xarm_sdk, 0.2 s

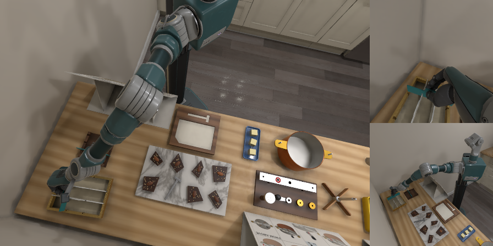R 213 -826 92, 23 -37 -90, -77 -63 6, 0, tips 15 40 124, 24 52 125, 6 53 125, -10 42 56, -22 42 51. Base. Camera 491 -525 935, -23 28 -93, 64 76 7
arm.set_servo_cartesian([213.3, -826.1, 91.5, 176.4, -25.6, -49.3])
arm.set_gripper_position(0)
arm.move_thumb(14.8, 39.5, 123.6)
arm.move_index(23.6, 52.5, 125.1)
arm.move_middle(6.5, 52.6, 124.9)
arm.move_ring(-9.7, 42.3, 56.1)
arm.move_little(-22.0, 41.9, 50.8)
base.move(0.0, 0.0, 0.0)

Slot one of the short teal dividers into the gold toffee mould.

arm.set_servo_cartesian([216.0, -825.5, 88.4, 174.8, -24.6, -49.6])
arm.set_gripper_position(1)
arm.move_thumb(16.0, 53.9, 118.3)
arm.move_index(21.3, 45.2, 122.1)
arm.move_middle(5.2, 45.0, 121.0)
arm.move_ring(-9.8, 42.4, 56.0)
arm.move_little(-21.7, 41.9, 50.7)
base.move(0.0, 0.1, 0.0)
